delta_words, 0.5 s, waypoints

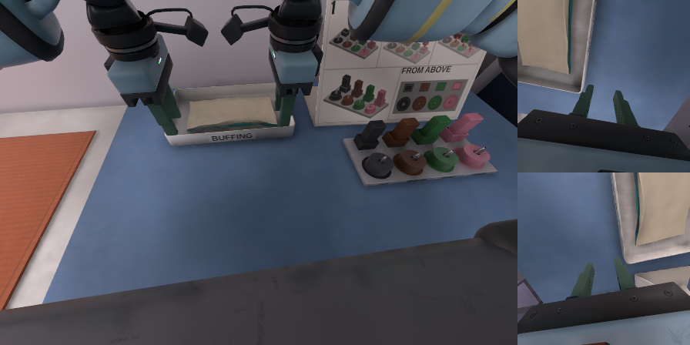R 46 239 298, -1 100 1, -12 -1 99, 37. L -165 239 275, 0 100 0, 11 0 -99, 37. Base. Camera 368, 0 84 55, 100 0 0

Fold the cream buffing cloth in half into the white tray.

R right 11 up 34 near 72 tipnear 1 cw 1 open 3 L right 9 up 35 near 72 tipnear 1 open 3 B500500500
